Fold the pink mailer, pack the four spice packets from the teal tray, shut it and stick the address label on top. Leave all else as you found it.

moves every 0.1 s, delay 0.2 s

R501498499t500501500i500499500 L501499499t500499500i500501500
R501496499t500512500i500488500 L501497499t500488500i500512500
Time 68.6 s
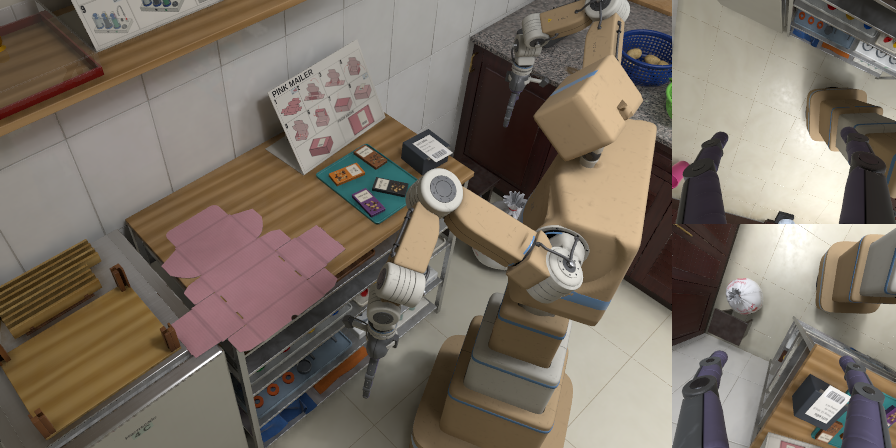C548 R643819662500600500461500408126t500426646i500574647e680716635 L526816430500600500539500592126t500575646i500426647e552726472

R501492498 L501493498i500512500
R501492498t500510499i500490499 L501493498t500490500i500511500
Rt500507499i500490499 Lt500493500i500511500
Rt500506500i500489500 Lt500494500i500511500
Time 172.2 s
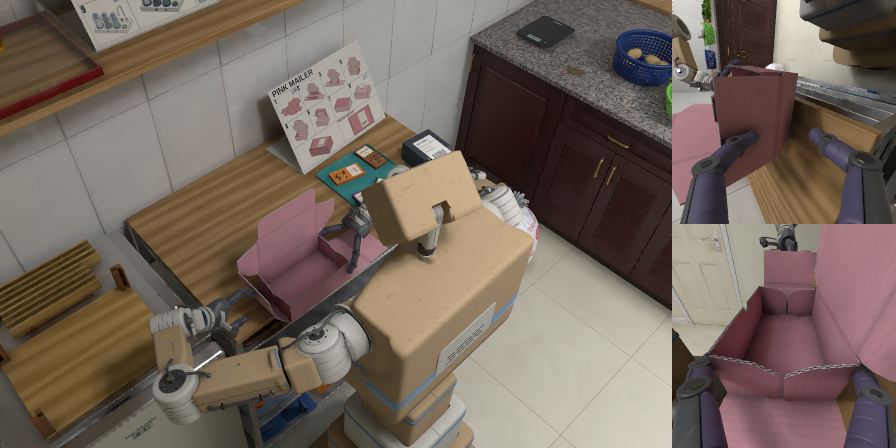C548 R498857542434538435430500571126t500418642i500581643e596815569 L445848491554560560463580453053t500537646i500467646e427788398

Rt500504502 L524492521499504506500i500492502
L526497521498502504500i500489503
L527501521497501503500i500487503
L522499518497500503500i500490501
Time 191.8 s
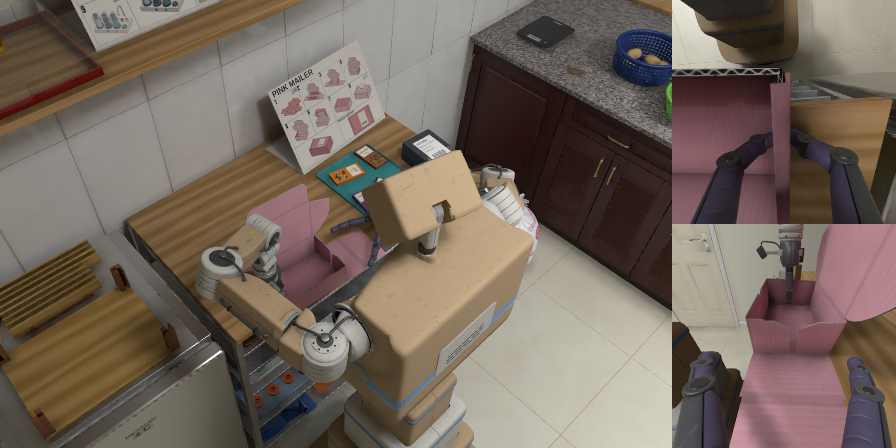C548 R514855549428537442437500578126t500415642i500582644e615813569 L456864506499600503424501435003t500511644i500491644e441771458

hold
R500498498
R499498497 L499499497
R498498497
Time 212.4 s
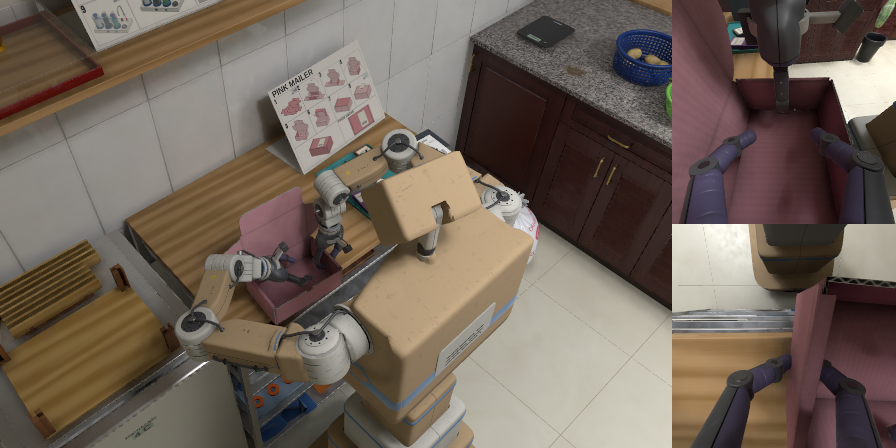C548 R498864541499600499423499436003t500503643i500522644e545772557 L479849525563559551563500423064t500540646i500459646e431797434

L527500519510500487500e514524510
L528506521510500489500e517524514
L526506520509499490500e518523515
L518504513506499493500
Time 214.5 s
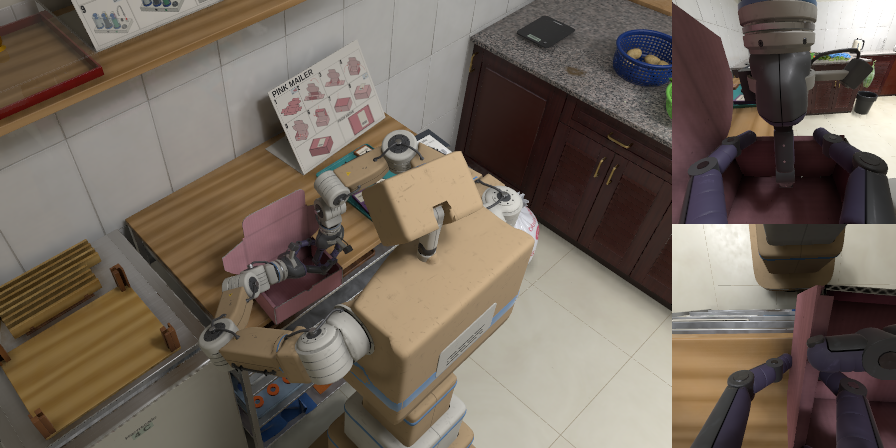C548 R498865541499600500423499437005t500503644i500525645e544773557 L493849537574525562564501423066t500542646i500460646e441812439

Rt500507496i500489497 L501511497t500501501i500496501
Rt500515491i500477492 L500504497i500495501
Rt500521485i500468485 L497495495
Ri500468485 L488487488498501502500t500502500i500494500
R502498502i500467485 L478480479
R505498513500499500500 L470482470499501501500i500500499
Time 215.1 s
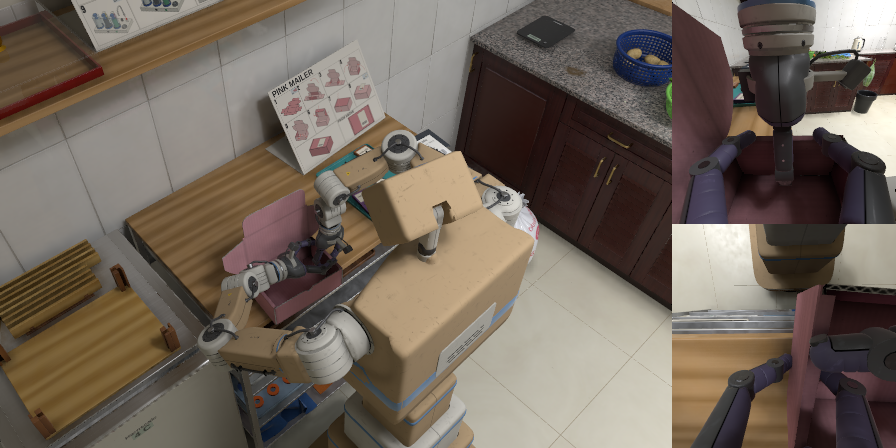C548 R498865541499600499423499437003t500504643i500524645e544773557 L491847535574528561564500423070t500543647i500456647e438810437

R508498526500498500500 L463486465499502501500i500502500
R509498534500497500500 L461490465e484479474
R509498536501497500500 L460490465499502501500i500502500e486478475
R510498535501497500500 L460489465499502501500
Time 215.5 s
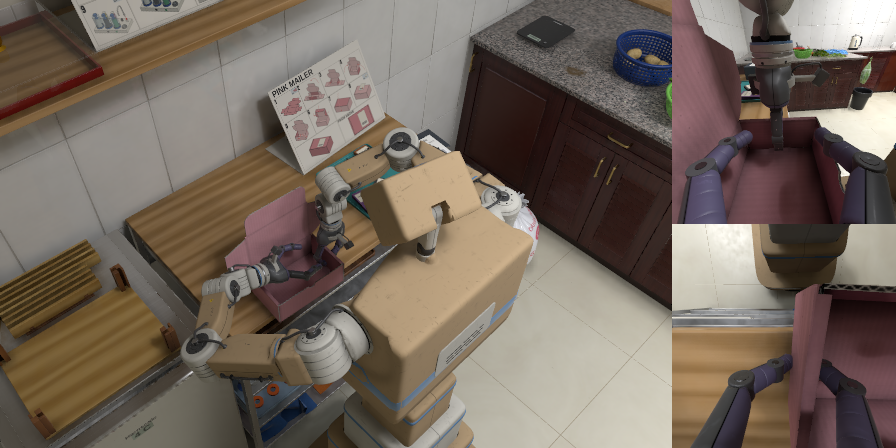C548 R500864550499600499424499435003t500504643i500524645e548772561 L476842522575529560562500422071t500544646i500456647e431803424

R510498533500497500500 L461488466
R510499533500497500500 L461487467
R509499535 L460485467
R509498534500498500500 L461485469
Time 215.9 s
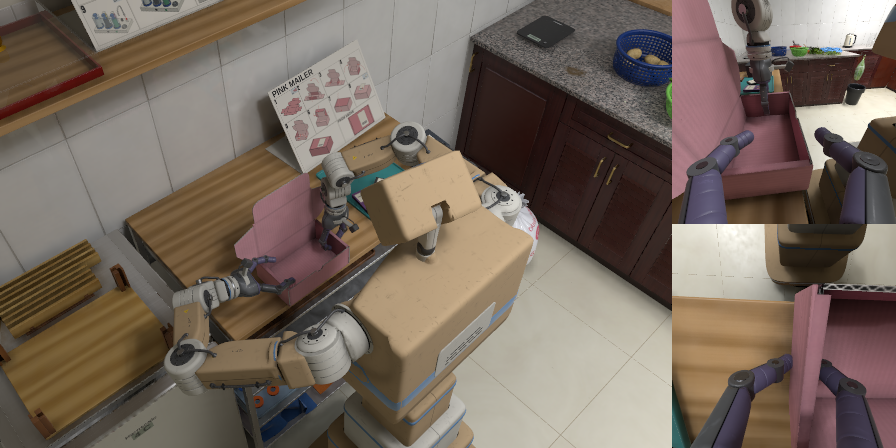C548 R503864563499600499427499432003t500504643i500524645e553771565 L461838509575531558561500421070t500544646i500457647e427795413

R509498531500497500500 L461485469
R507498520 L460484469
L463485471
R502499500 L477490482
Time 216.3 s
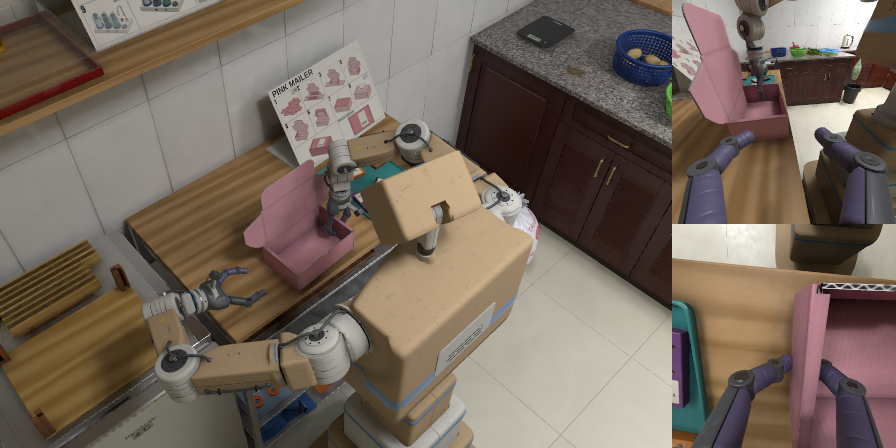C548 R506864577500600499430499429003t500504643i500524645e555771566 L441831494575530558561500421070t500544646i500457647e426787408

Rt500519487 L493495493
hold
hold
hold
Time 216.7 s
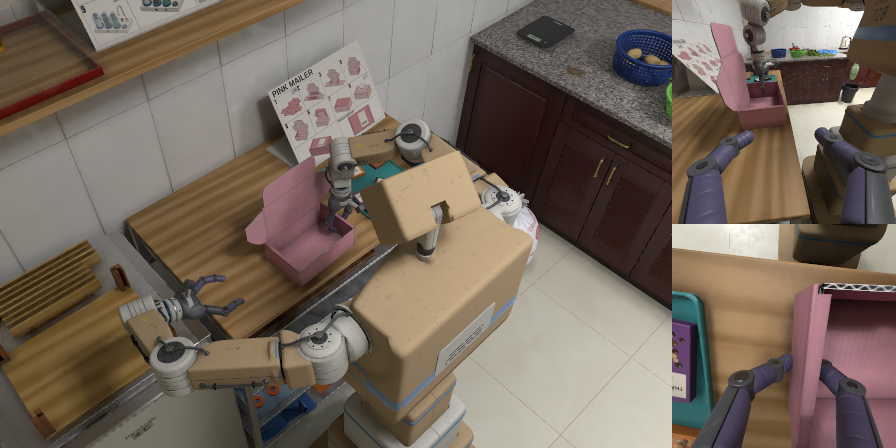C548 R506864577500600499430499429003t500504643i500524645e555771566 L435829489575530558561500421070t500544646i500457647e425783409

hold
L503498501
R502498499 L504498501
L504499501
hold
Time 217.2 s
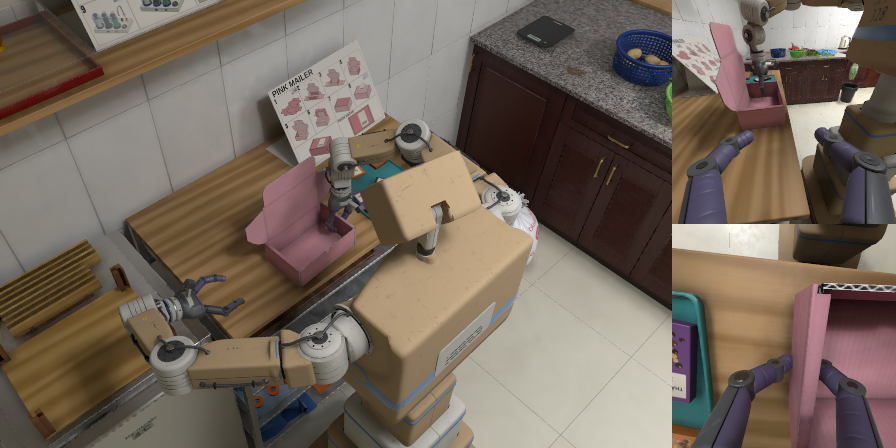C548 R506864577500600499430499429003t500504643i500524645e555771566 L435829490575530558561500421070t500544646i500457647e425783409

hold
Rt500517489i500470487
Rt500508496i500485496
Rt500499500i500500501
Rt500498500i500502500
Rt500496500i500504500
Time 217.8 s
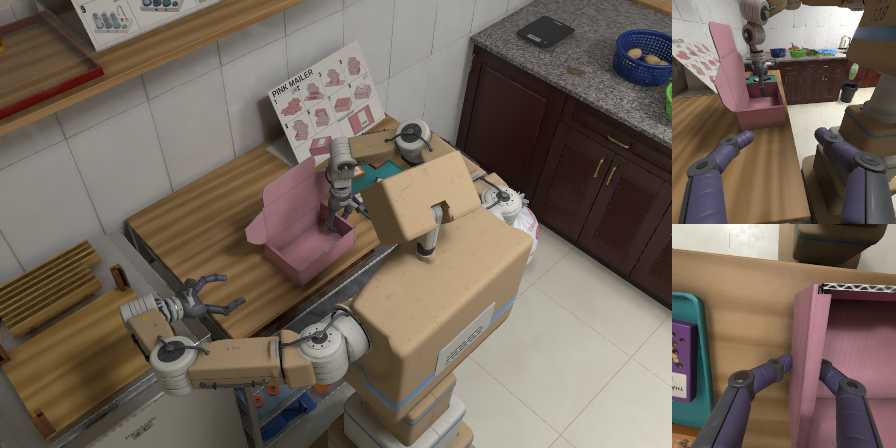C548 R506864577500600499430499429005t500503644i500524646e555771566 L436829490575531558561500421070t500544646i500457647e425783409

Rt500477501i500513500
Rt500464501i500524500
Rt500472501i500518500
Rt500482500i500507500
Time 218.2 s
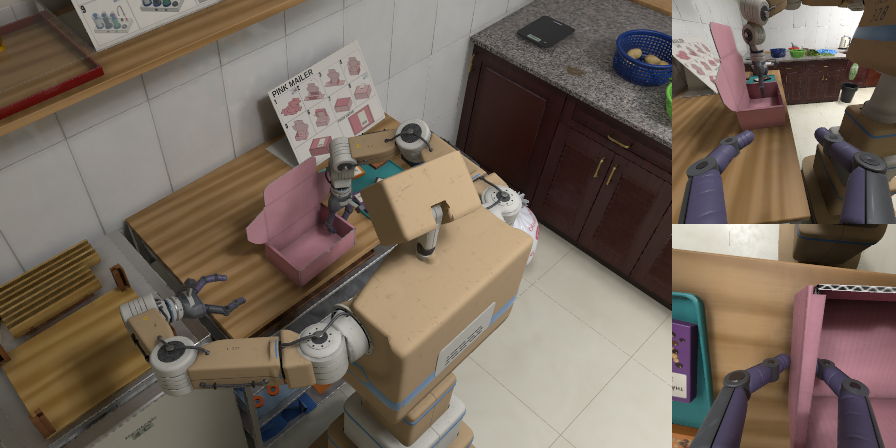C548 R506864577500600499430499429028t500488645i500533646e555771566 L436829490575531558561500421070t500544646i500457647e425783409

Ri500497500
R502498499i500493500
R501484498i500492500
R500463497
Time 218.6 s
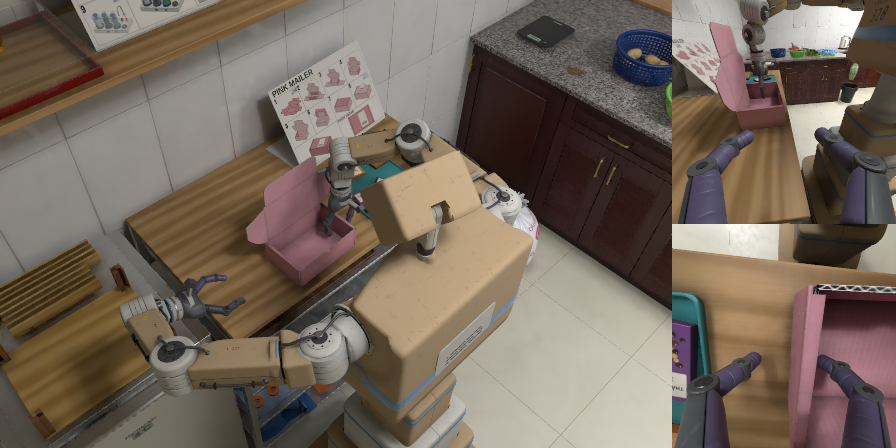C548 R506864577500600499430499429063t500464646i500544646e555771566 L436829490575531558561500421070t500544646i500457647e425783409

R502451496t500499500
R507449496500500500500e508465498
R522461498e520465504
R540476499
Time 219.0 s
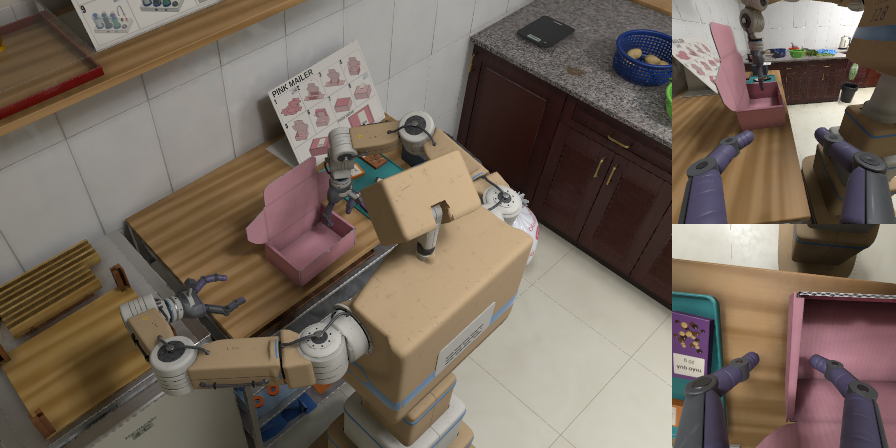C548 R505849576499600499430499429058t500463646i500537646e558759567 L436829490576530558561500421070t500544646i500457647e425783409

R553488500
R555495501
R556498501
R556498500
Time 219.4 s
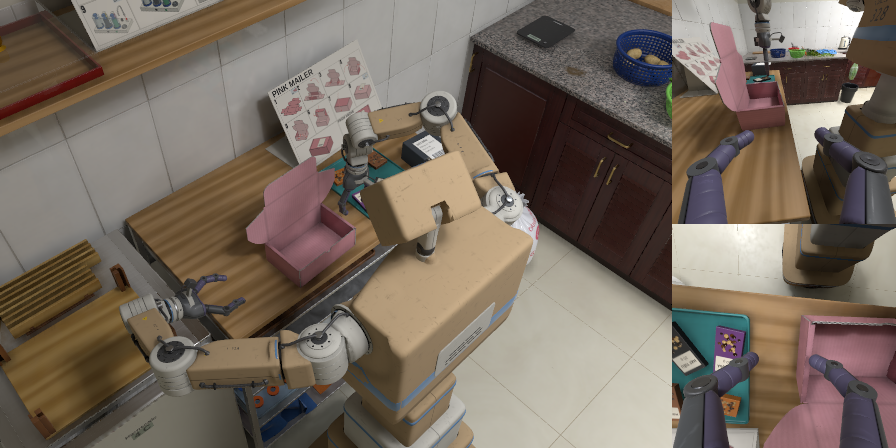C548 R525840576499600500430499429058t500462646i500537646e577752574 L436829490576530558561500421070t500544646i500457647e425783410

R557498500
R557498500e550499503
R541498500e534496499
R519499499
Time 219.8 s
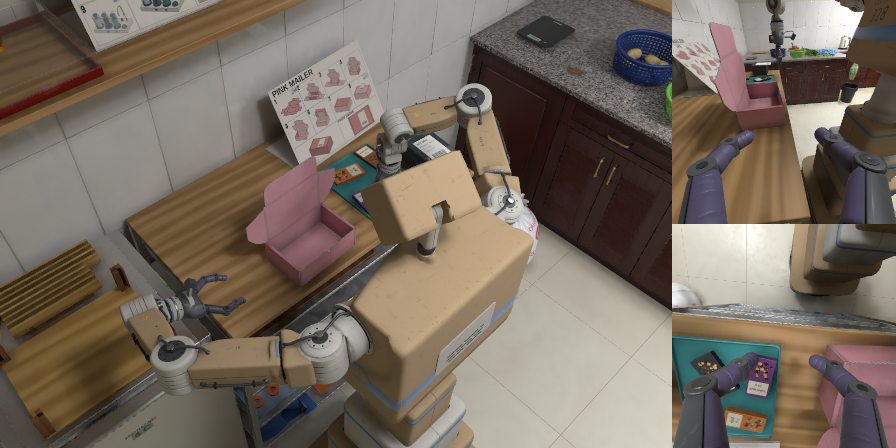C548 R544839576499600500430499429058t500462646i500537646e599752578 L436829490575530558561500421070t500544646i500457647e425783410

hold
hold
hold
hold
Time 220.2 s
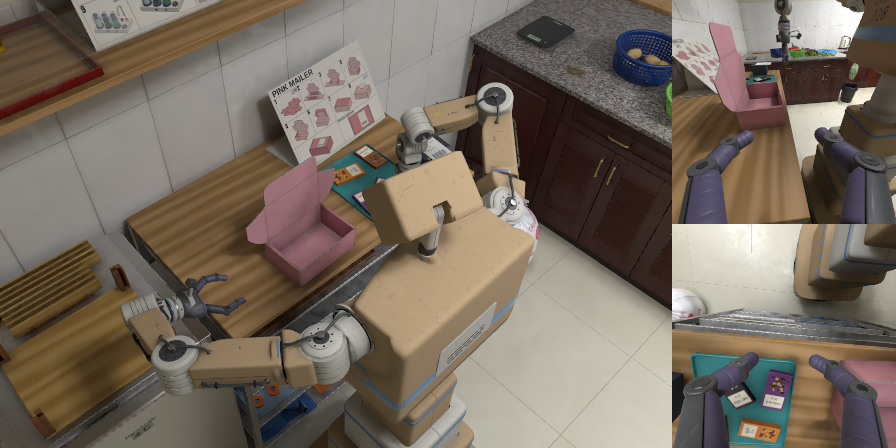C548 R552839576499600499430499429058t500462646i500537646e603751578 L436829490575531558561500421070t500544646i500457647e425783410

L502498499 B500499502
B499492512
B498482528
B498471544
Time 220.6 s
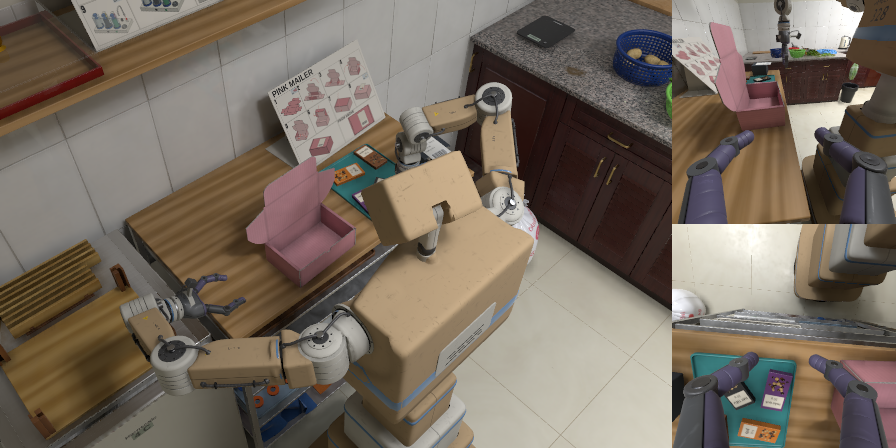C548 R552839576499600499430499429058t500462646i500537646e602751579 L436829490575531558561500421070t500544646i500457647e426783409

B498463557
R502499501 B497456567
B497453571
B497455569
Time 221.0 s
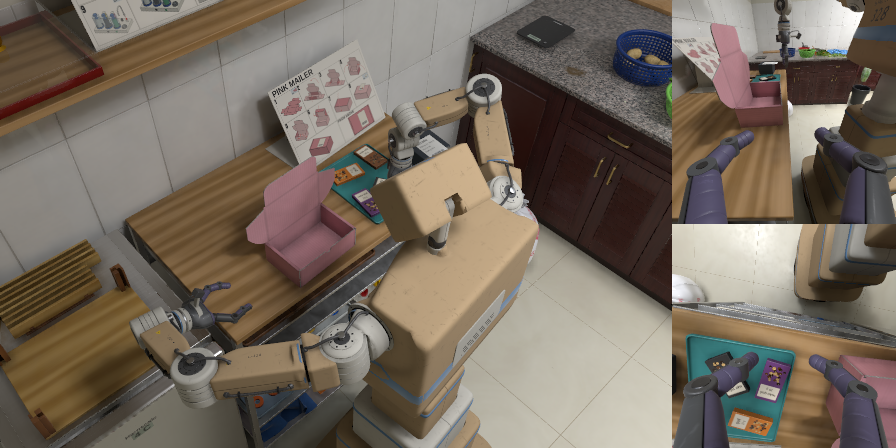C548 R545839583500600499440499420058t500462646i500537646e594751595 L442829482567531568572500430070t500544646i500457647e446783400

B497459563
B498467550
B498477536
B499488519
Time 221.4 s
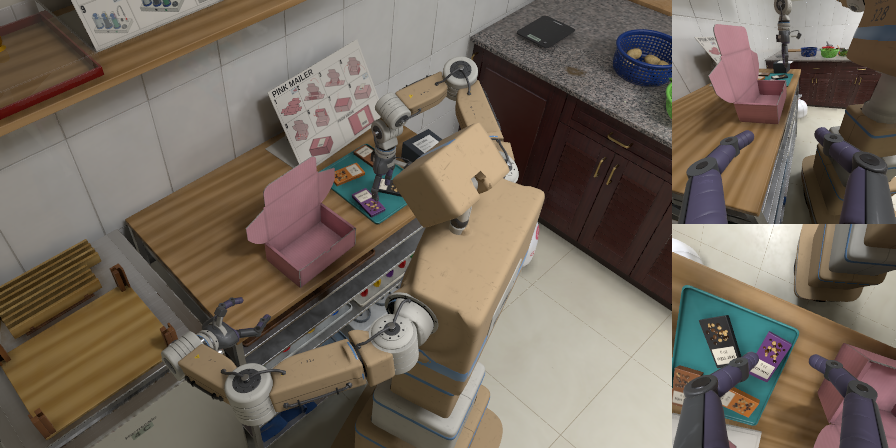C548 R534839593500600499458499409058t500462646i500537646e581751611 L454829472551531580584500446070t500544646i500457647e471783393

hold
hold
hold
hold
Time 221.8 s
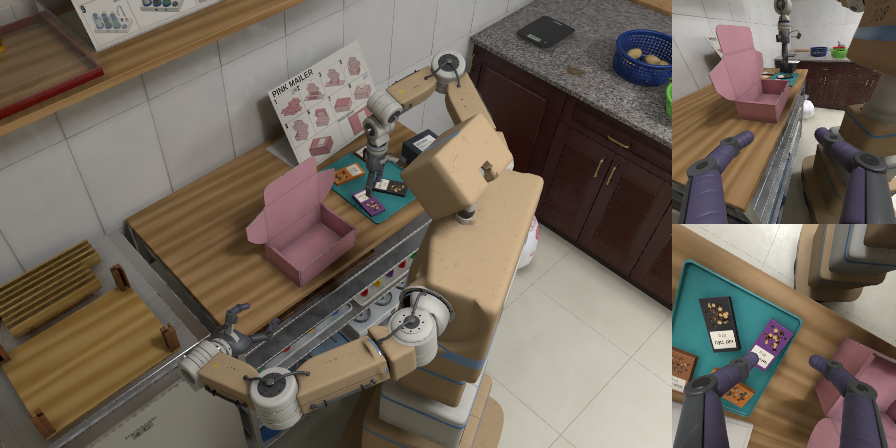C548 R531839594500600499461499408058t500462646i500537646e578751614 L455829471548531582586500449070t500544646i500457647e475783392

hold
hold
hold
R500507505504511505500t500497500i500503500
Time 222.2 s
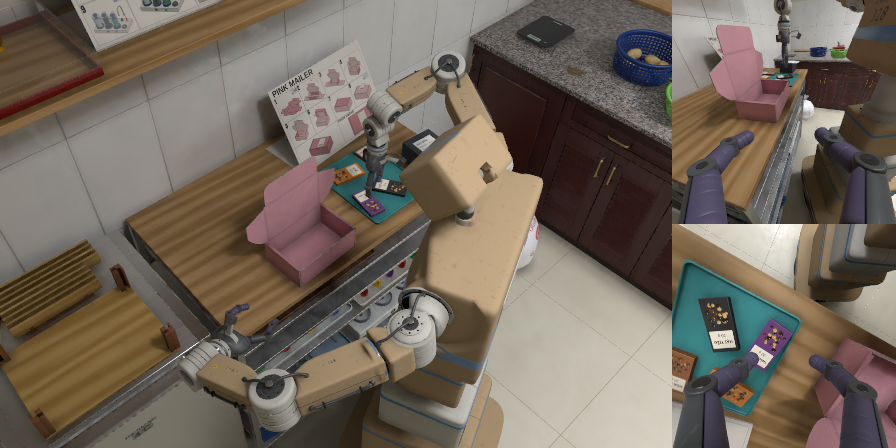C548 R531839594500600499461499408058t500462646i500537646e578751614 L455829471548531582586500449070t500544646i500457647e475783392

R498516512508522509500t500486500i500514500
R498520515510527511500
R497520515510527511500i500510500
R497520514510527511500t500497500
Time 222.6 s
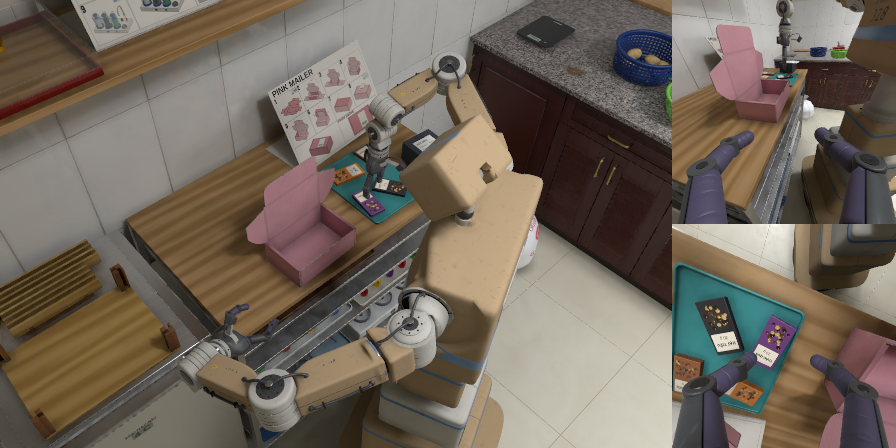C548 R530845598491599509439502420079t500451646i500547647e579755615 L455829471548531582586500449070t500544646i500457647e475783392

R497518512509525511500
R499511507506516508500
R501503503
hold
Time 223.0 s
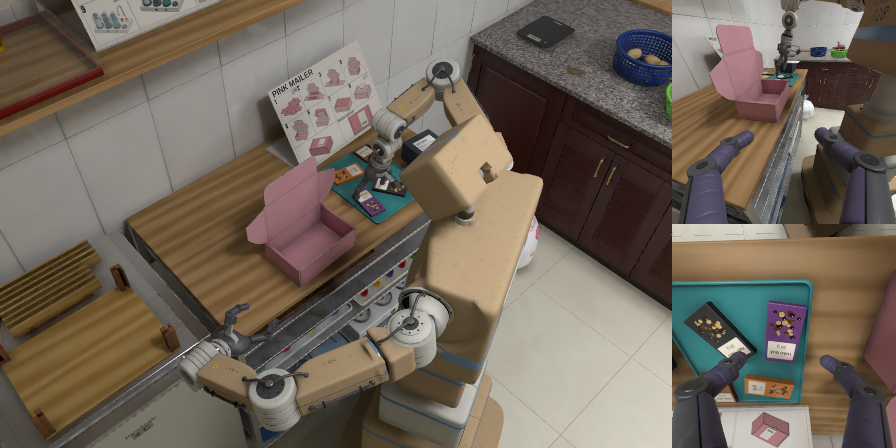C548 R528852603484596525417500444085t500449646i500550647e575760615 L455829471548531582586500449070t500544646i500457647e475783392

hold
hold
R501510501t500507500i500495500e494504498
R502520503
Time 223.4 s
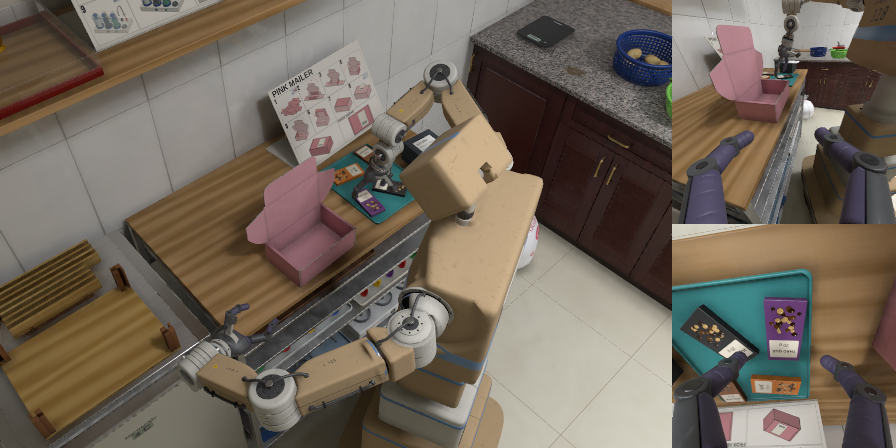C548 R528852604483595526416500445085t500448646i500550647e575760616 L455829470548531582586500449070t500544646i500457647e475783392

R502522503i500495500
R502518501t500501500i500495500
R502513500500499500500i500495500
R502509500t500501500
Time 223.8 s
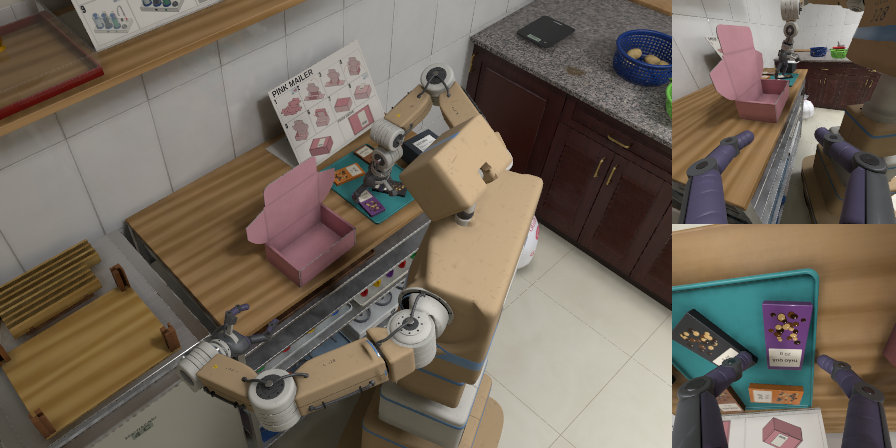C548 R528860604483595526416500445074t500455646i500546646e574764616 L455829471548531582586500449070t500544646i500457647e475783392

R504504501t500503500
R506500503t500502500i500497500
R508499504t500505500i500492500e509506504
R507500504t500502500i500497500e508509504
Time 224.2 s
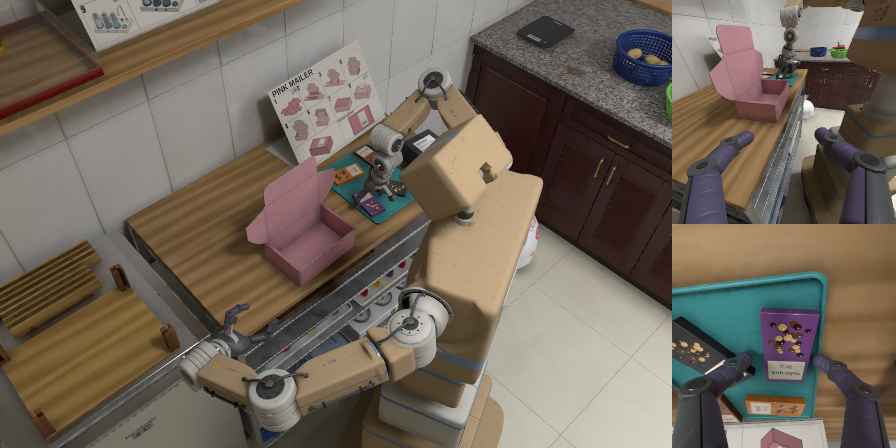C548 R529864605483595526417500445068t500457646i500542646e575766616 L455829470548531582586500449070t500544646i500457647e475783392

R505502502i500502500
R501504500
hold
hold
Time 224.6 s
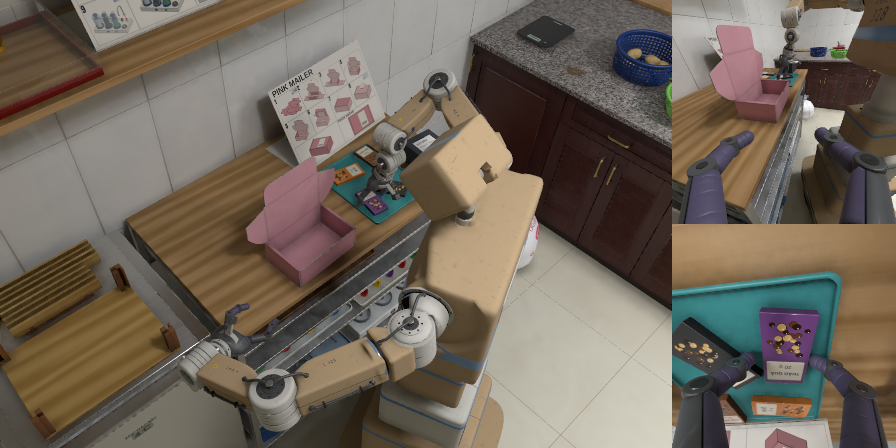C548 R531865606483595526417500445064t500459646i500540647e577769617 L455829471548531582586500449070t500544646i500457647e475783392

hold
hold
R501499500
hold
R500499500
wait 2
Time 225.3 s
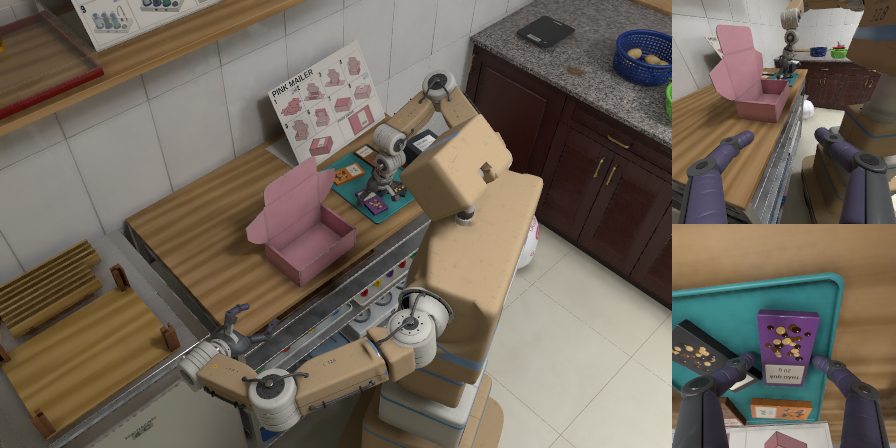C548 R531865606483595526417500445065t500459646i500541646e577769617 L455829471548531582586500449070t500544646i500457647e475783392

hold
R500499499t500511500i500488500
R499499498t500503500i500495500
Rt500503500
Rt500502500i500498500
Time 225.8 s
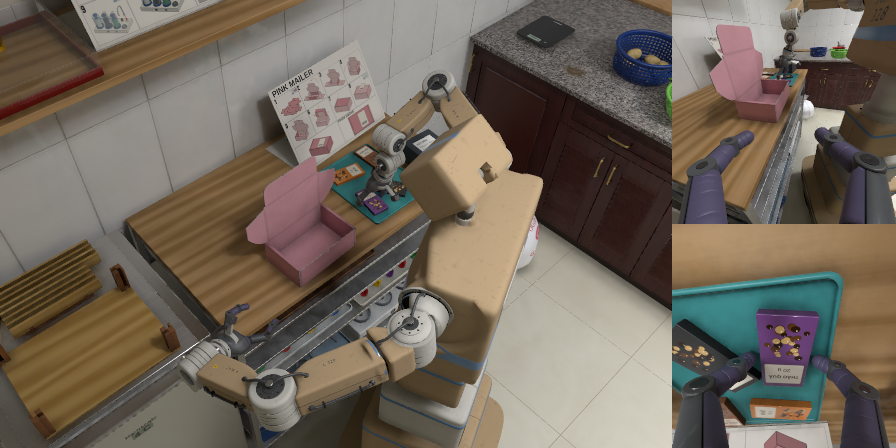C548 R530865606483595526417500445054t500465646i500535647e576769617 L455829471548531582586500449070t500544646i500457647e475783392

Rt500506499i500492499
Rt500509499i500487498
Rt500509498i500486497
Rt500510498i500486497
Rt500510498
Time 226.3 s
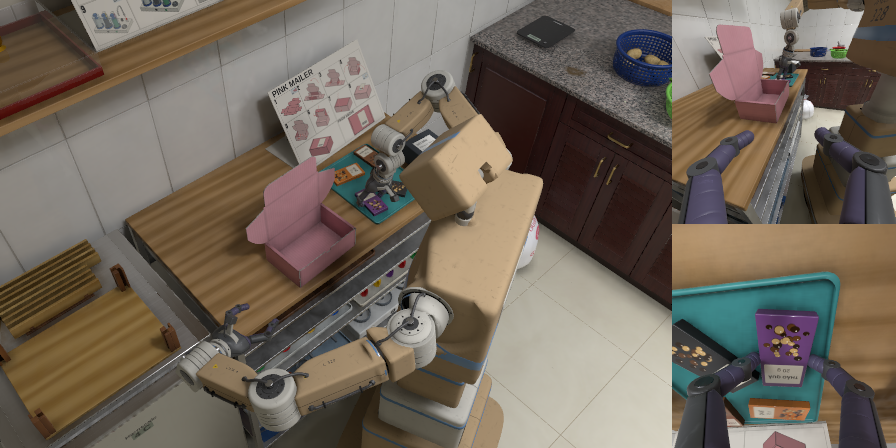C548 R530865606483595526417500445051t500466646i500533646e576769617 L455829471548531582586500449070t500544646i500457647e475783392

hold
R501496499
R500483499500499500500
R499470497500496500500
R497464490500485500500
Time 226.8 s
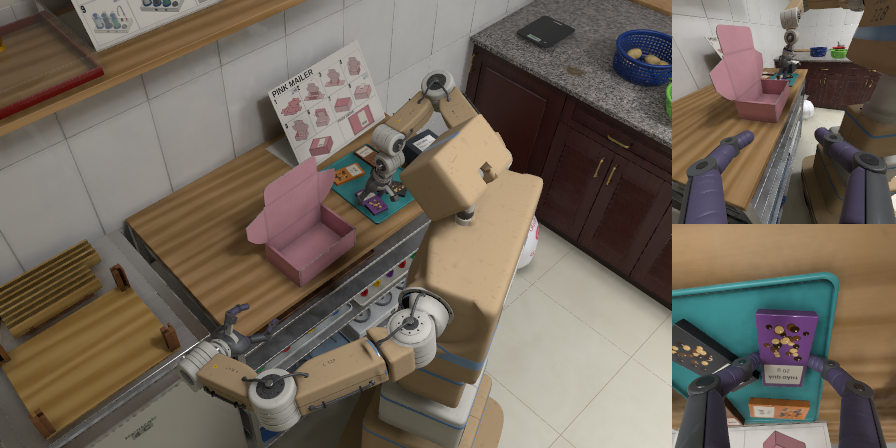C548 R530863606483595526417500444050t500466646i500533646e576768617 L455829471548531582586500449070t500544646i500457647e475783392

R495465483500474500500
R492470479500467500500
R491477477500465500500
R488480476500464500500e504490499
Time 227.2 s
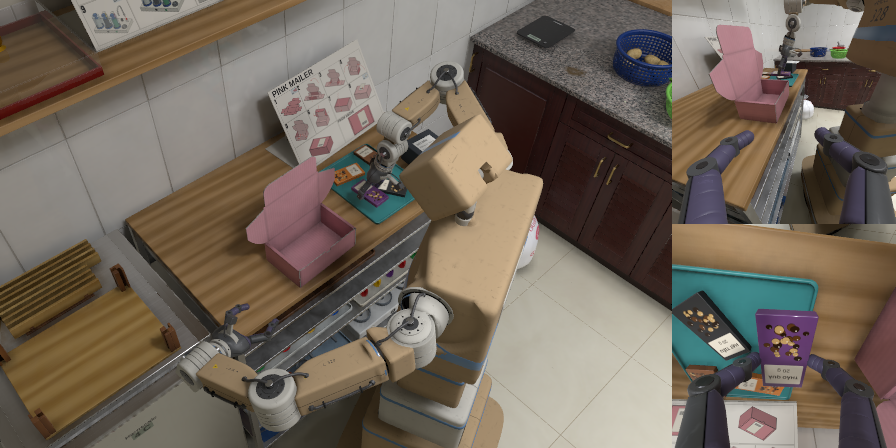C548 R527849599475595519439500421050t500466646i500533646e581761618 L455829470548531582586500449070t500544646i500457647e475783392

R485482475500464500500
R479484472500464500500
R473487467500464500500
R465491465500466500500
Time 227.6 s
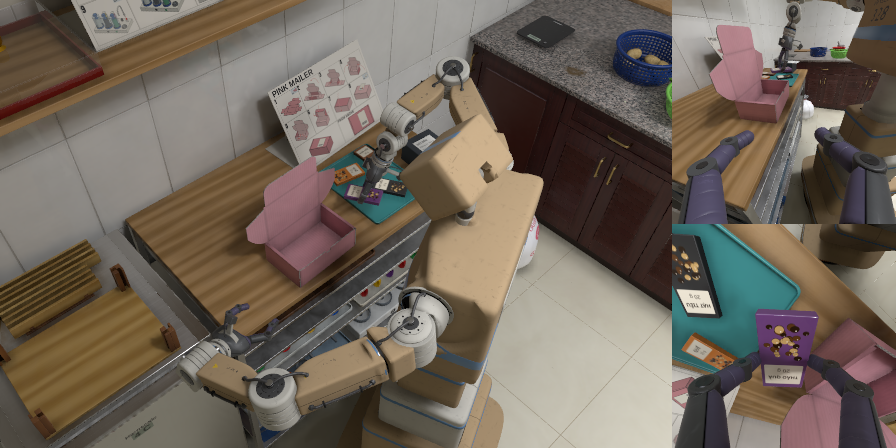C548 R519841587469595502493500400050t500466646i500533646e581758617 L455829471548531582586500449070t500544646i500457647e475783392

R458494462500467500500
R456497462500469500500e455497477
R456497462499469500500e456496473
R458500463499470501500e457498469
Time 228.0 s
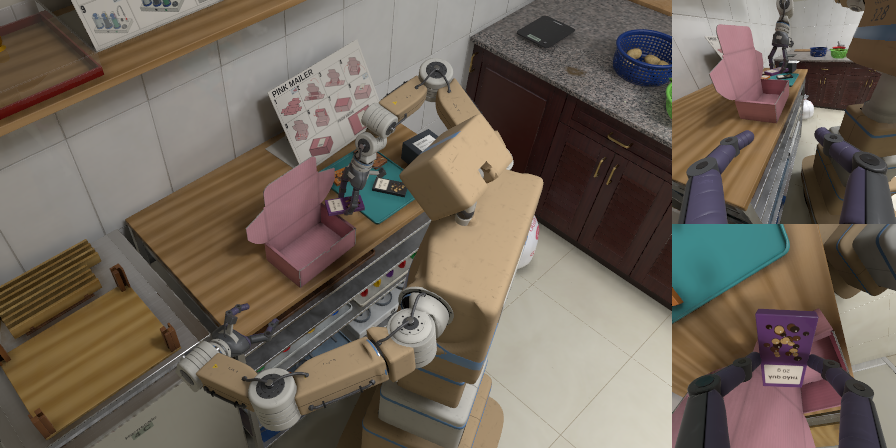C548 R504840573472595490534500406050t500466646i500533646e565756610 L455829471548531582586500449070t500544646i500457647e475783392

R460505465500472501500e458506468
R471518474500479501500e466515474
R482530484500487501500e476522483
R493538494500494501500e485525491
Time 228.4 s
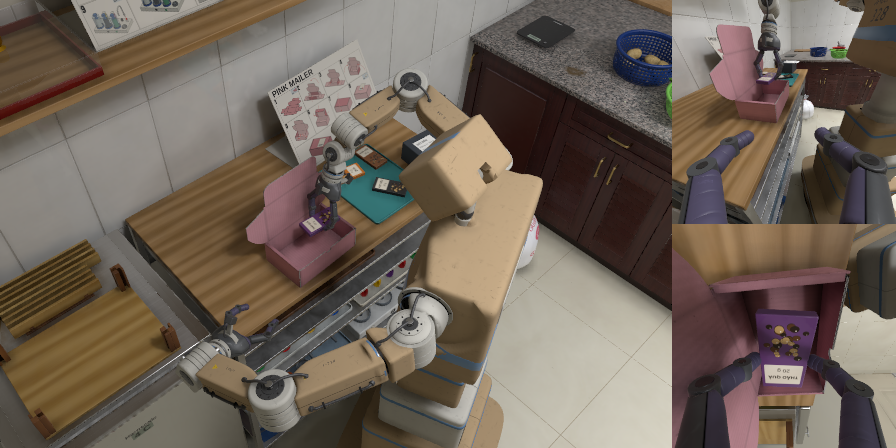C548 R487843558478595479567499426050t500466646i500533646e549758597 L455829470548531582586500449070t500544646i500457647e475783392

R500541500e491527497
R502537502e494524499
R502529501e495521498
R502520500e496514497
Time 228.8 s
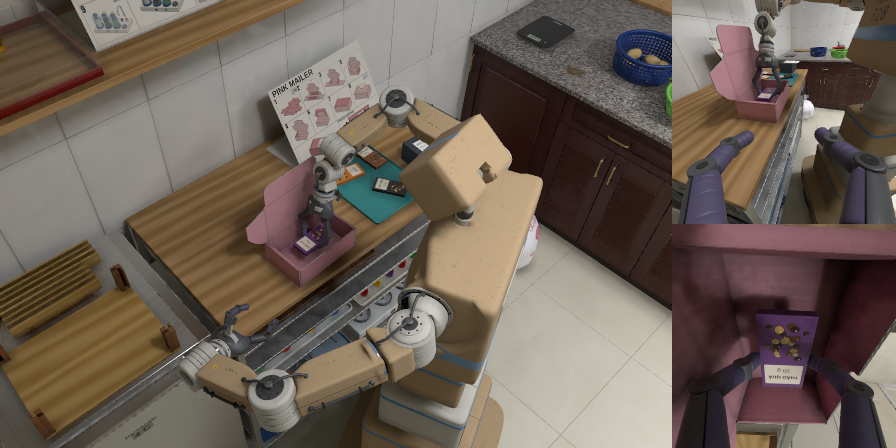C548 R485859556479595478571499430050t500466646i500533646e544768595 L455829470548531582586500449070t500544646i500457647e475783392

R502512501
R502504501
hold
hold
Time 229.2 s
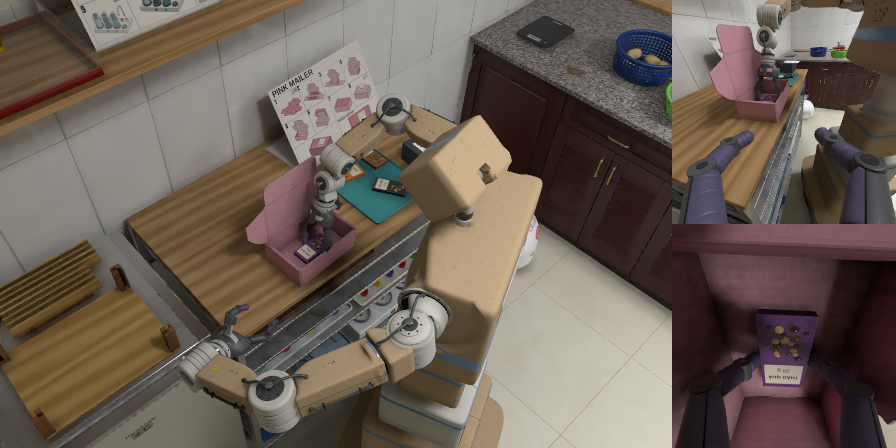C548 R485866556479595478571500430050t500466646i500533646e543772594 L455829470548531582586500449070t500544646i500457647e475783391

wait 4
Rt500505499i500493499
Rt500499500i500499500
Rt500498500i500502500
Rt500496500i500504500
Rt500490500i500510500
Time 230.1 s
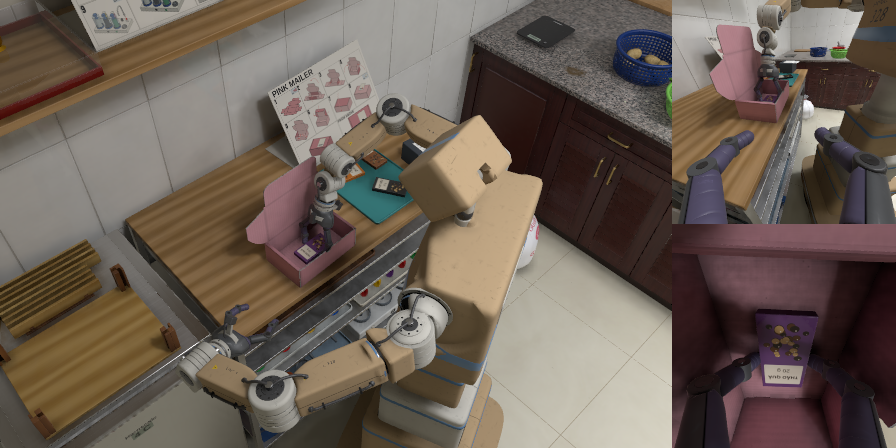C548 R485866556479595478571500430055t500464646i500535647e544771594 L455829470548531582586500449070t500544646i500457647e475783392

Rt500484500i500517500
Rt500488500i500513500
Rt500493500
hold
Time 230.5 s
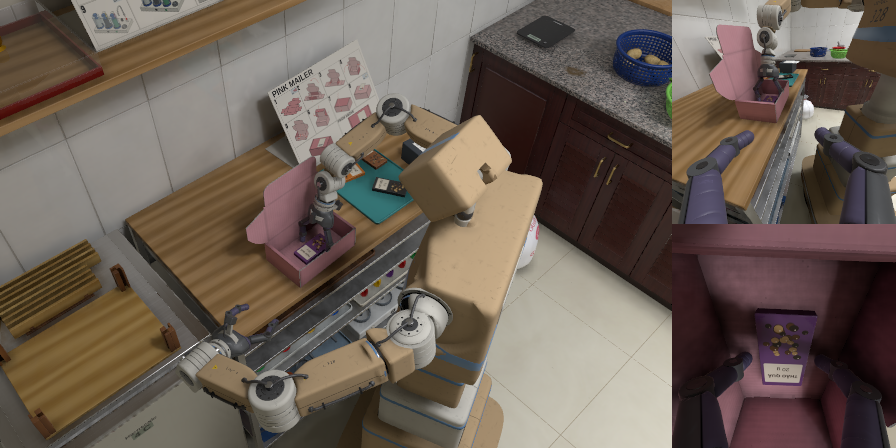C548 R485866556479595478571500430082t500450646i500549647e544771594 L455829470548531582586500449070t500544646i500457647e475783392

hold
R502487500
R502466500
R504450503500501500500
R508446506500503500500
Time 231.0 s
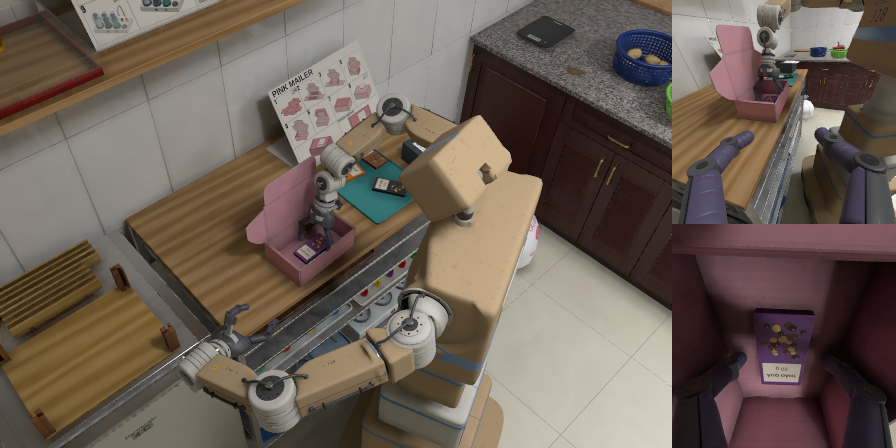C548 R485860556478595478571500430086t500448646i500551647e545768595 L455829470548530582586500449070t500544646i500457647e475783392

R518453515500508500500
R532468527499514500500
R543483536499518500500e542490531
R548493541500520499500e546495530
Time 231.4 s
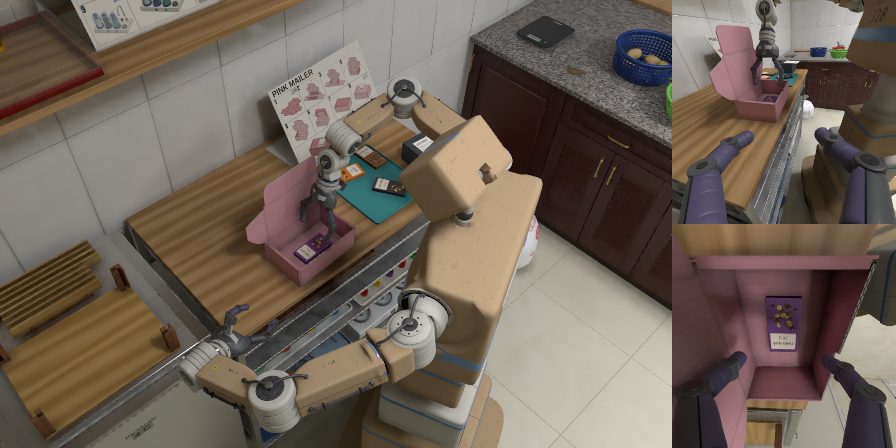C548 R492841562475595481562500422086t500448646i500551647e555757603 L455829470549530582586500449070t500544646i500457647e475783392

R549498542500522499500e548501527
R549500541500522499500e550506524
R548502542500522499500e551509520
R546504543500521499500e552511516
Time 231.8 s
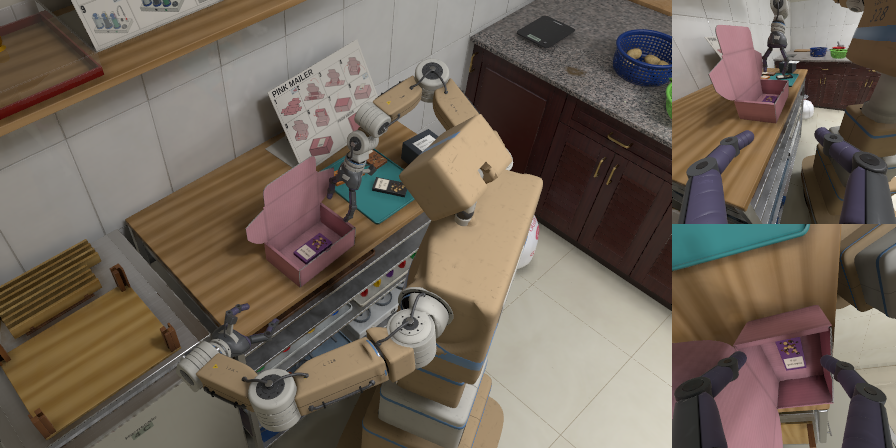C548 R511840580471595489536500407086t500448646i500551647e576757615 L455829470548530582586500449070t500544646i500457647e475783392

R543508544500521500500e550515511
R539512543500520500500
R537515545500520499500
R535516545500519499500
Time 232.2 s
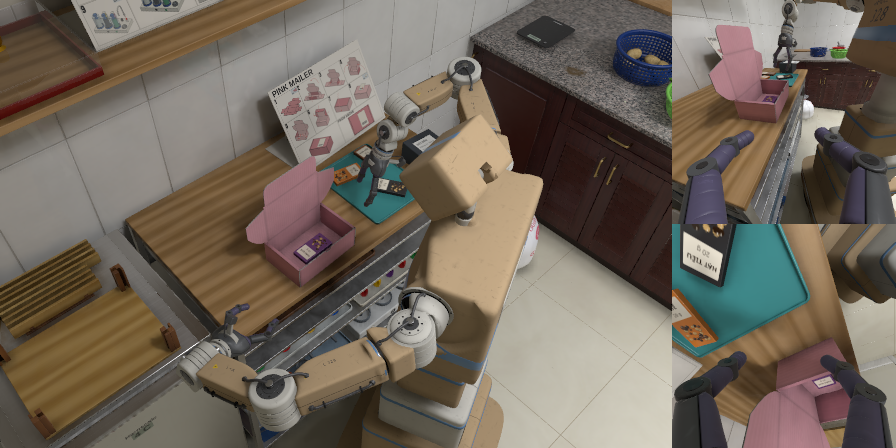C548 R527842596468595496510500401086t500448646i500551647e599763621 L455829471548531582586500449070t500544646i500457647e475783392

R535516545501519499500
R535516545501520500500
R528512535501516500500
R515506516
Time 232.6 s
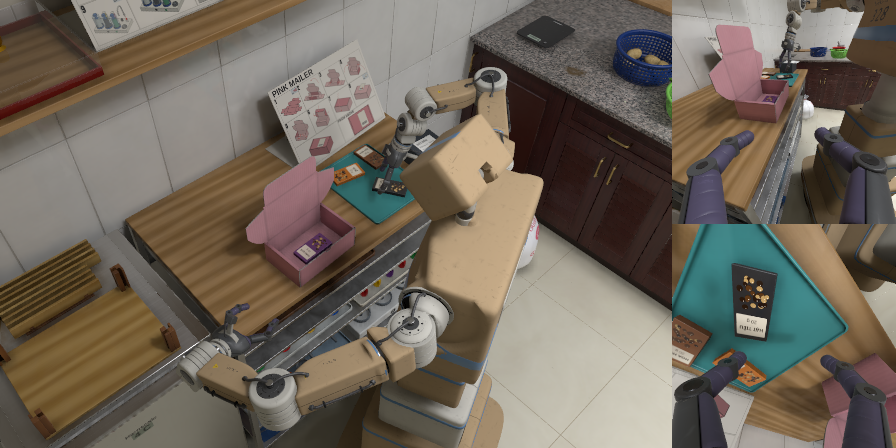C548 R543850618469595506478499402086t500448646i500551647e617772619 L455829471548531582586500449070t500544646i500457647e475783392

hold
R500498499
R500498499
hold
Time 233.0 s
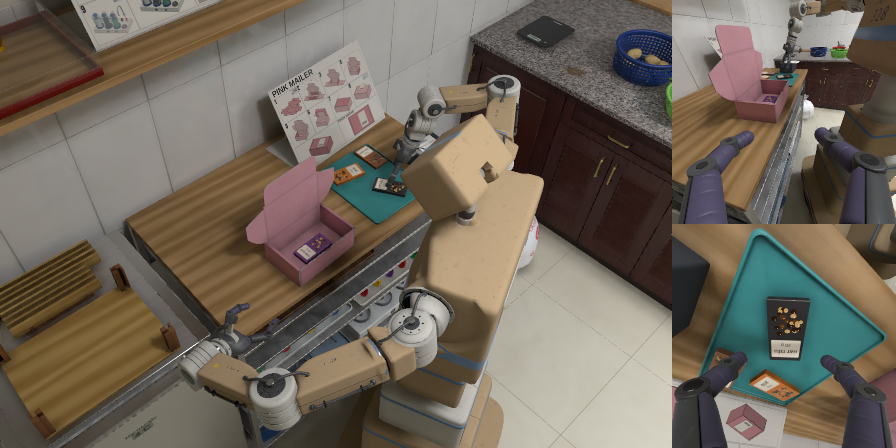C548 R547852622470595508472500404086t500448646i500551647e620774619 L455829471548531582586500449070t500544646i500457647e475783392

hold
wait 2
R500498498
hold
hold
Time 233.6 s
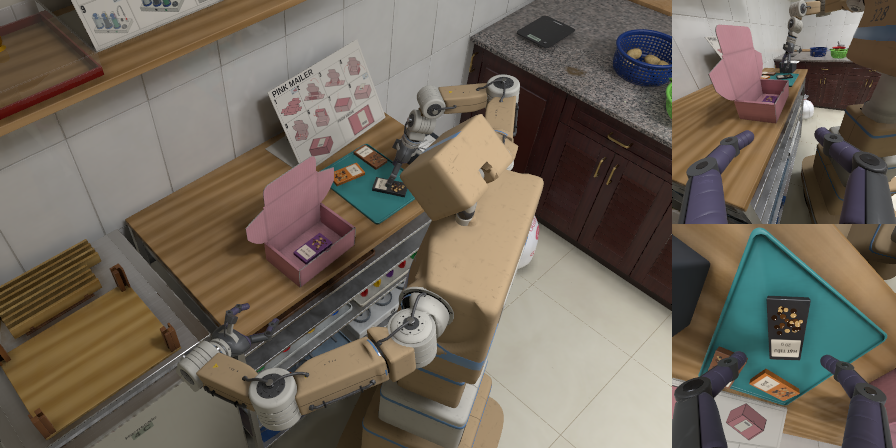C548 R547852622470595509472500404086t500448646i500551647e620774619 L455829471548531582586500449070t500544646i500457647e475783392

R500499499
hold
R501501499t500508500i500494500
R501510498t500514500i500488500
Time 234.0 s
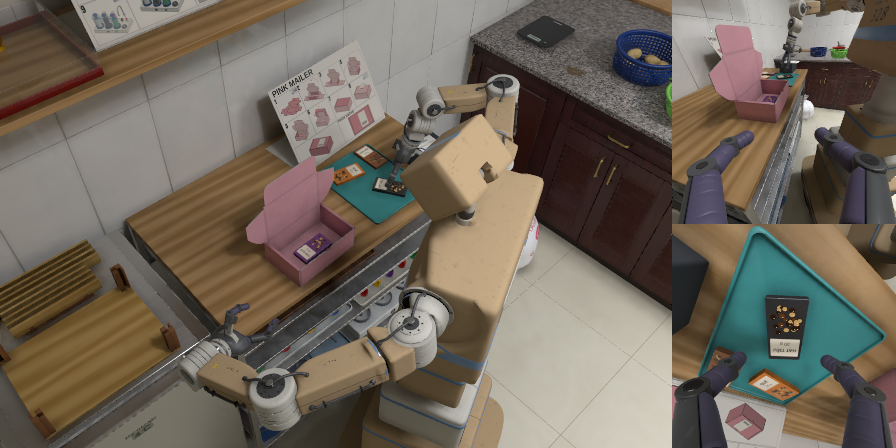C548 R547852622470595509472500404086t500448646i500551647e620774619 L455829471548531582586500449070t500544646i500457647e475783392

R500520498t500512500i500488500
R500524498i500488500
R501522499i500488500
R501516499t500503500i500498500
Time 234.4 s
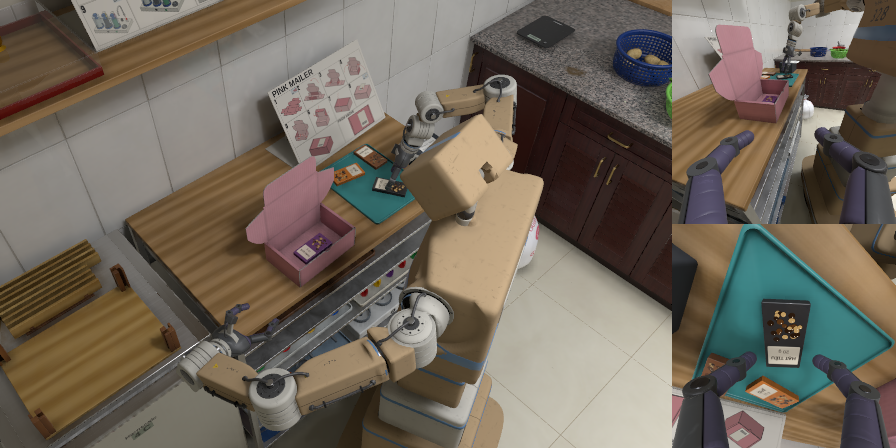C548 R546861621470595508472500404059t500461646i500537647e618774619 L455829471548531582586500449070t500544646i500457647e475783392

R501511499t500505499i500495499
R501505499t500504500i500496500
Rt500501500i500497500
Rt500504500i500492499
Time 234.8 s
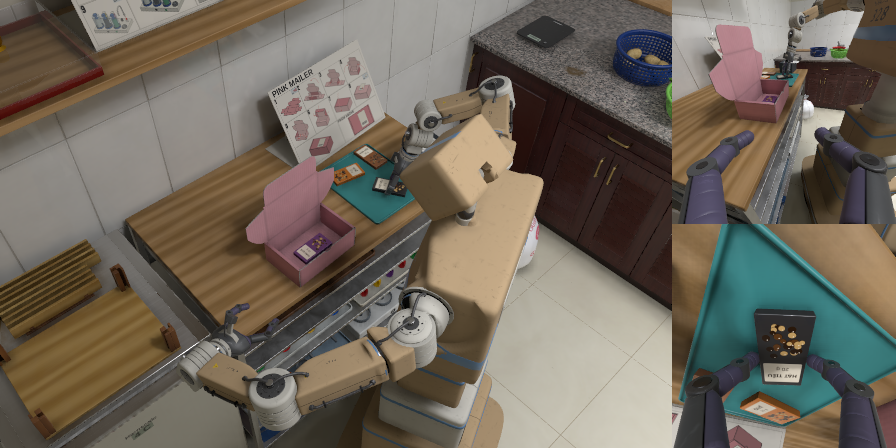C548 R546865621470595509472500404053t500464646i500533646e617775620 L455829471548531582586500449070t500544646i500457647e475783392

Rt500508498i500487497
Rt500509498i500486497
Rt500510498i500486497
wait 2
R500484498
R498469495500498500500
R490463484500493500500
